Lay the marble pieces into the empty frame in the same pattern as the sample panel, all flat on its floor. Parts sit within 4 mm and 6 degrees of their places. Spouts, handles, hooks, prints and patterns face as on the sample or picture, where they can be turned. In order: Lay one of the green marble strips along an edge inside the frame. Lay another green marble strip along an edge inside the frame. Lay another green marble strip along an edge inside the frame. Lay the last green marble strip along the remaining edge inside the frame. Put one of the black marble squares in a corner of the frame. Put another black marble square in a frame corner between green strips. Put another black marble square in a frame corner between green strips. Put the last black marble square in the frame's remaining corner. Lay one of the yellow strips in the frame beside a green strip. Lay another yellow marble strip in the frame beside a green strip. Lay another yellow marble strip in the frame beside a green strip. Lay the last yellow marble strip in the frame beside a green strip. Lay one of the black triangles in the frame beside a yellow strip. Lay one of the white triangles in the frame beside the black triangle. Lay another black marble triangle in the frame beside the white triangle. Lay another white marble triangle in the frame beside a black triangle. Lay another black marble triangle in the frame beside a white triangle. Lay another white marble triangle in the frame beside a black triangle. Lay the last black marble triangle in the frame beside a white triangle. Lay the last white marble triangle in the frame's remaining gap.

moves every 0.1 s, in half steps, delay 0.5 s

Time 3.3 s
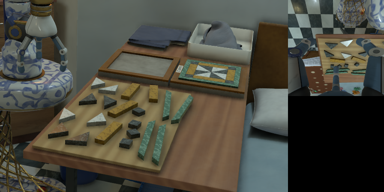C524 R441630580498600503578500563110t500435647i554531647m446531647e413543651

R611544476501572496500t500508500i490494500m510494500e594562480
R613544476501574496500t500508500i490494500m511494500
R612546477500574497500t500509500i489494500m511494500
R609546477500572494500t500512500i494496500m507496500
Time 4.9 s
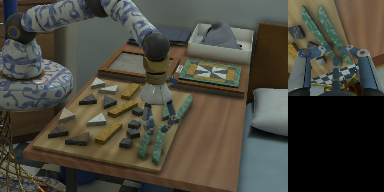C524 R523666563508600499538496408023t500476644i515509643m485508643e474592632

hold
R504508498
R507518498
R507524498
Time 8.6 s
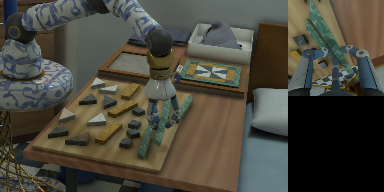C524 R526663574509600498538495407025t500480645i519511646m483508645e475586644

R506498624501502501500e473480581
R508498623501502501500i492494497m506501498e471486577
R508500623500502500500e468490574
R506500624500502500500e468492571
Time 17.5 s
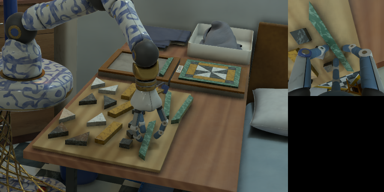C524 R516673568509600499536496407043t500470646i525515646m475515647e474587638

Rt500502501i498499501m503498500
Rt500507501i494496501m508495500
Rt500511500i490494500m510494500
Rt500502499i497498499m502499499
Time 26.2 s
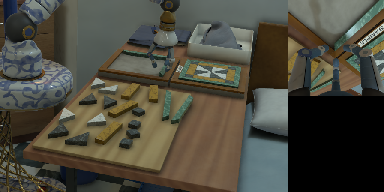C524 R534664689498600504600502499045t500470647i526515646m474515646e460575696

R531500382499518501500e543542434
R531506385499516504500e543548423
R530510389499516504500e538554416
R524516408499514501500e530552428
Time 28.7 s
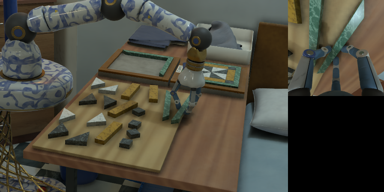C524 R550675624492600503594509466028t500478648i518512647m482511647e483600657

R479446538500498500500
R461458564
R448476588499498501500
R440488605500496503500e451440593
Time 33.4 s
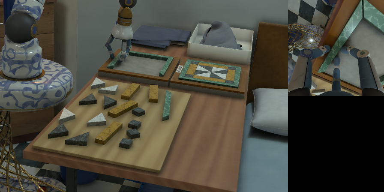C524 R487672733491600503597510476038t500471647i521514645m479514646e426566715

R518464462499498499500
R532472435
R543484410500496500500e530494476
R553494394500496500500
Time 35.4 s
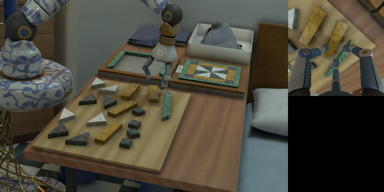C524 R528665648491600501599509488044t500470647i526515646m474515646e466574681

hold
hold
hold
hold
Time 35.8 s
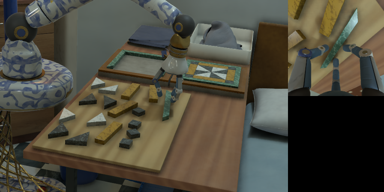C524 R536669631491600501599509490044t500470647i526515646m474515646e474583670

R499506499
R500514497500498500500
R500524497
R500528500t500504499i498499500m502499500
R500518500t500509499i494496500m507496500
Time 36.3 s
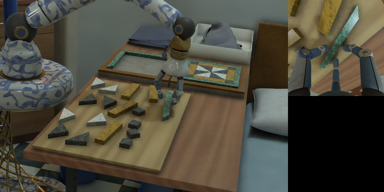C524 R537669631492600501599509490044t500470647i526515646m474515646e474583670

R500506500t500513500i490495501m510494501
Ri491495500m510494500
Rt500501499i498499498m503499498
Rt500503497i496496496m505496496
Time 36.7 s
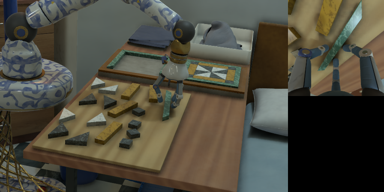C524 R536674631491600501599509491044t500470647i526515646m474515646e475585670

R500498500t500504496
R499484501t500508497i493495497m507495497
R497468503500498500500i494495498
R492454517500490500500
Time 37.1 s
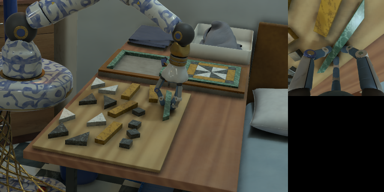C524 R536675631491600501599509491028t500478648i518512647m482512647e476585670

R485446538500478500500
R472458567500464500500
R462476590499450501500e452454556
R455490607499440501500e445456561
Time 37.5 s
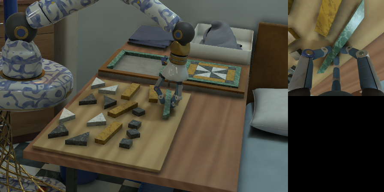C524 R536672631491600501599509492024t500478646i515511645m485511645e475584670

R451496614500434503500e440456554
R449498616500434503500e442460547
R451498617500434503500e441466541
R451498617500434503500
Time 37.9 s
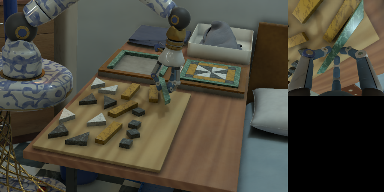C524 R531663644492600498598508518023t500478646i515511645m486511645e466574678

R451498617499434501500
R452498613500436500500
R454500604501440501500
R465504581500454503500
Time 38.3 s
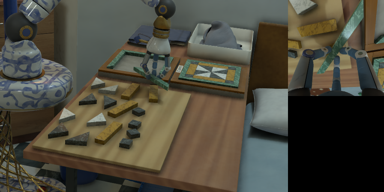C524 R520663670493600494577509563022t500478646i514511645m486511645e453565689

R476508559499466501500
R486512533500482500500
R494512513501494501500
R499512501
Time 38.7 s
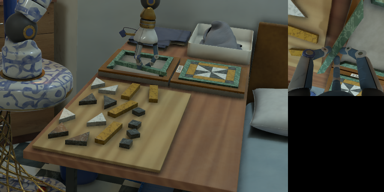C524 R510663695497599491539510592022t500478646i514511645m486511645e442560694

R500510500e500506508
hold
hold
hold
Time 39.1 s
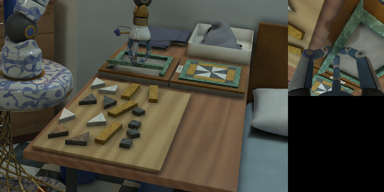C524 R506666703498599489523511597022t500478646i514511645m486511645e440560697

hold
hold
R503504494503502500500
R501508490
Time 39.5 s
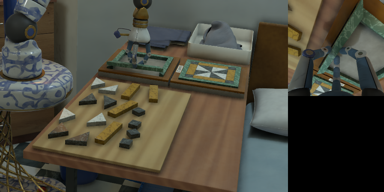C524 R506667703497599490523511597022t500478646i514511645m486511645e440561698

R501510493501502501500
R500510497
R501512501
R500510503t500505498i498497499m502496499
R500508503t500502500i499499500m501499500
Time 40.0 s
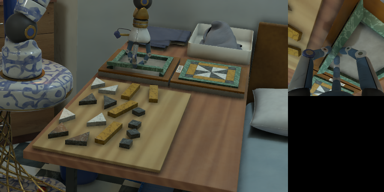C524 R506668702497600491524509597022t500478646i514511645m486511645e441561697

R499506501t500499500i501500500m499500500
R500504500t500499500i501500500m499501500
R500502500t500498500i502501500m498501500
R500502500t500498500i503501500m497501500
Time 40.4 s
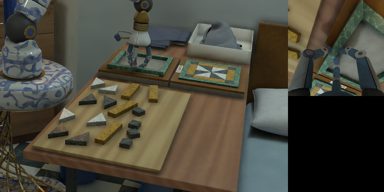C524 R507671702497600491524509597022t500478646i514511645m486511645e442562698

Rt500494499i506503500m493503500
Rt500494500i508503501m491503501
Rt500495500i507503501
Ri506502501m494501501
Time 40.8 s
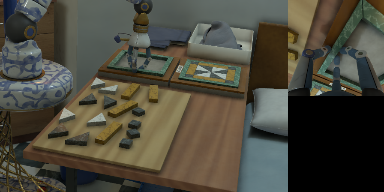C524 R507672702497600491524509597025t500477647i515511645m486512645e443563698

R500496500
R499482499504500498500
R499468499508500497500
R500460497512500495500
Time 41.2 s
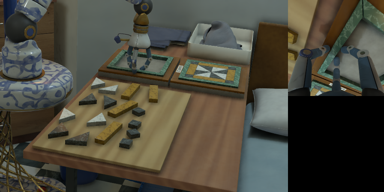C524 R507672703497600491524509597038t500471646i521514645m479514645e443563698

R501460499512500495500
R500474500
R499490499
hold
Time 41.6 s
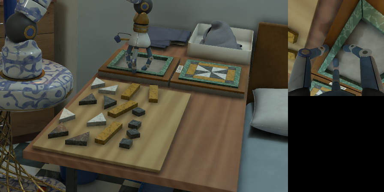C524 R506670702498600493524507597044t500470647i526515646m475515646e441560696

hold
Ri501500501
Rt500493503i507503503m493504503
R500500500t500476505i521512505m479512505
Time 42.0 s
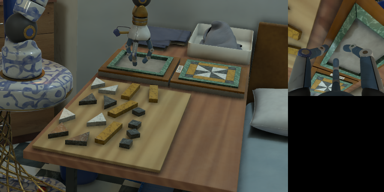C524 R506663703500600500524500597044t500470647i526515646m474515646e438557691

Rt500459502i535520502m464520502
Rt500460498i538522498m462522498
Rt500473496i527516495
Rt500484496i514508496m486508496
Rm495503498
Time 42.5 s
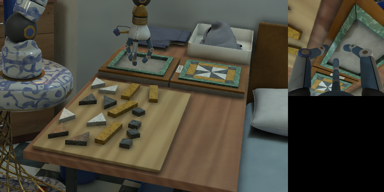C524 R506663702500600500524500597052t500466648i529517648m471517648e438557691

hold
Rt500500499
R500500497t500505500i498499500m502499500
R501500487t500511500i493496500m507496500
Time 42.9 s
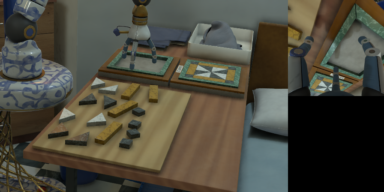C524 R507663702500600500524500597141t500422648i568539648m432539648e438557691

R500500473t500513501i490494500m510494500
R500500446500502500500t500511500i491495499m509495499
R502500421500504500500t500507500i491495499m509495499
R502500399500506500500t500505500i491495500m509495500e505490467
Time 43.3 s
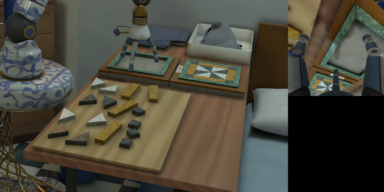C524 R507663702500600500524500597142t500418646i571541647m429541647e438557691

R500500387500506500500t500504500i490494500m510494500e507492466
R500500384500506500500t500505500i490494500m511494500e512494463
R501502382500506500500t500507500i490494500m510494500e516496461
R502500381500506500500t500508500i490494500m510494500e519500461
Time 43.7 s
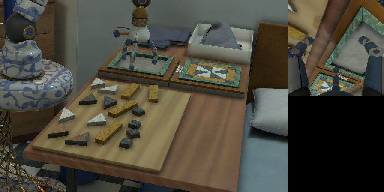C524 R507663694500600500525500597122t500432647i560535647m440535647e439555687

R501500382499506501500t500508499i490494498m510494497
R501500382497506500500t500508500i490494495m510494494
R501502382499506499500t500508500i490494491m510494491
R501502382499506499500t500509500i490494488m510494489
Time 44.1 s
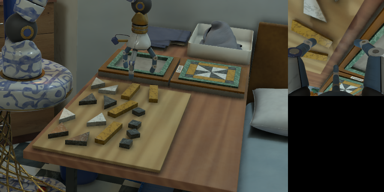C524 R507663669500600501530499595100t500438647i549528647m452528647e441553678

R501500382t500511495i496498494m504498494e531518460
R502500384500506500500t500512491i496498494m503498495
R502502384499506499500t500512489
R501510385499506499500t500509493i498499498m502499498
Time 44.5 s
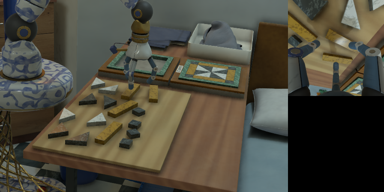C524 R507663643500600500534500594074t500448647i536521644m464520643e447555669

R500518390499506499500t500505500i495497497m505497497
R501528406499504499500t500499500i501500500m500500499
R501536431499504499500t500500496i501500500m499501500e532536462
R501532460t500500498i499500500m501500500
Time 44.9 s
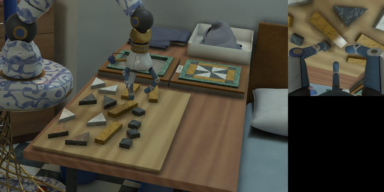C524 R507664616500600501538499592053t500462640i528516634m472516634e454559658

R500524482t500499499i501501501m499501501
R501512493t500501499
hold
hold
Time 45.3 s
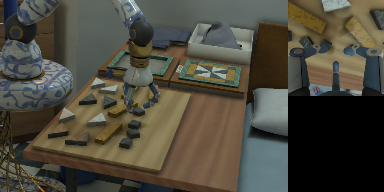C524 R507669594500600501541499591046t500467637i526515632m474515632e461567646

hold
hold
R500506500
R500514500
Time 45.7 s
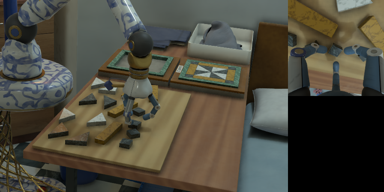C524 R507673590500600500542500591047t500468634i527516633m473516632e463569644

R500514500
R500510500t500502500i497498500m502498500
R500506500t500507500i492496500m507496500
Rt500511500i489494500m510494500
Rt500510500i490494500m510494500
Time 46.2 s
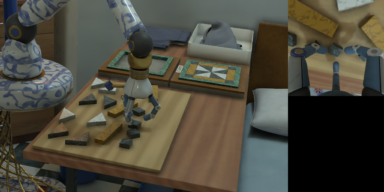C524 R507674590501600500542500591047t500468633i527516633m473516633e463570644

Rt500505500i495497500m505497500
Rt500500498i497498497m503498497
Rt500502496i493497494m507497494
Rt500503496i491496493m509496493
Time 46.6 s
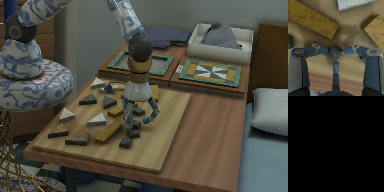C524 R507676590501600500542500591039t500472633i523514633m476514633e464570644

R499498501i492496495m508497495
R500486503t500505498
R502470504m507496496
R504456520
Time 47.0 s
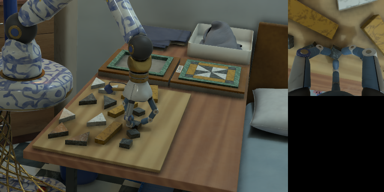C524 R507676590501600500542500591032t500477634i521512635m478512635e463570644

R506452541
R514462572500498503500
R519478598500496503500e485478559
R522490616500494500500e484480566
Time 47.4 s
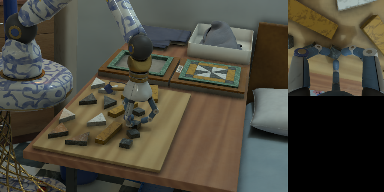C524 R508674591501600500542500591033t500475633i520512633m479512633e462569645

R522498625500494500500
R524500629
R524500629501496501500
R524498629501494501500e487498556
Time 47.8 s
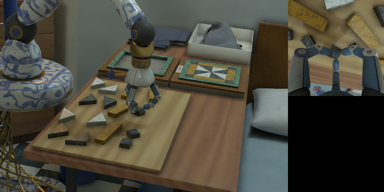C524 R510666602500600500541500591033t500475633i520512633m479512633e458563654

R524500629503494500500e492502557
R524500629501494499500
R524500629500494500500
R524500629
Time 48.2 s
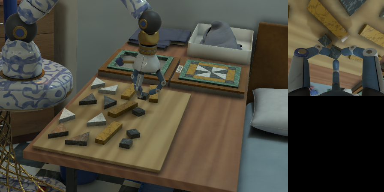C524 R515665630500600499538501593033t500475633i520512633m479512633e454560667

R524500629501496501500
R524500629503494500500e503524554
R525500628501494499500
R525500630501494499500
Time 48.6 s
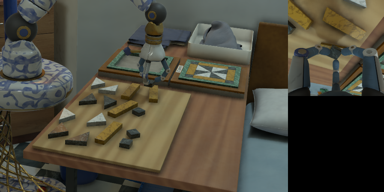C524 R520665659500600499534500594033t500475633i520512633m479512633e453561680

R525500628
R525500628501496499500
R525500628501494499500e517556550
R523500623501494499500e518562549
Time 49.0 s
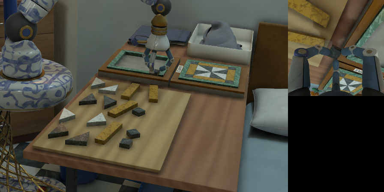C524 R526665687500600500530500595033t500475633i520512633m479512633e453566692

R522500616501494499500e525566538
R516502593e523560529
R513508563503498500500
R507512534i493496496m506495496
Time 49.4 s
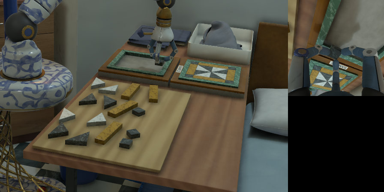C524 R531665716500600499527501596033t500475633i520512633m479512633e456577702

R505516512
R501514501
R501508499
R500504500
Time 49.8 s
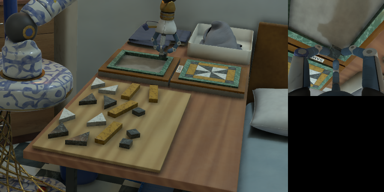C524 R535666739500600499523501597033t500475633i520512633m479512633e461590709

hold
hold
hold
hold
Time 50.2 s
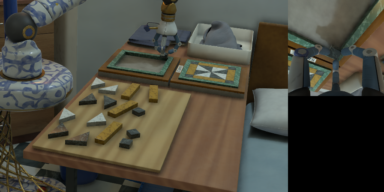C524 R536669742500600500523500597033t500475633i520512633m479512633e462593709

R497500500499498501500
R496502502497496500500
R499510501
R500518500
R504518501
R506512503t500504498i495497497m505496497
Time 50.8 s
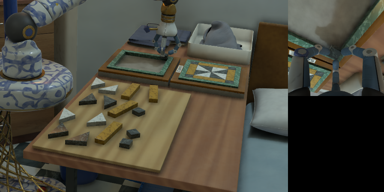C524 R536669742500600500523500597033t500475633i520512633m479512633e462593710

R503506503t500501499i498499499m502499499
R501502501t500499500i501500500m499500500
Rt500498500i501501500m499501500
Rt500498500i502501500m498502500
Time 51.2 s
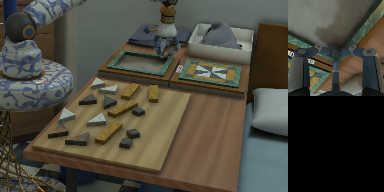C524 R536672742500600499521501598033t500475633i520512633m479512633e463595710

Rt500495500i505503500m496503500
Rt500495500i507504500m494504500
Ri505503500
R500498500m497502500
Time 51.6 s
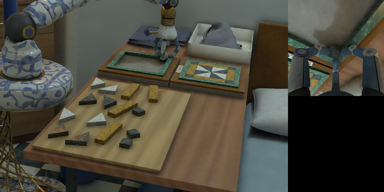C524 R536673743500600499521501598033t500474633i520512633m479511633e463596710

R501492499
R500486494
R496478480500502500500
R491474462500504500500
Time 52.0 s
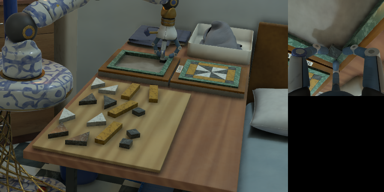C524 R536673743500600499521501598044t500469633i525515633m474515633e463596710

R487482434500508500500
R483490409500512500500
R477494391500514500500e473434470
R476496384499514501500e478444467
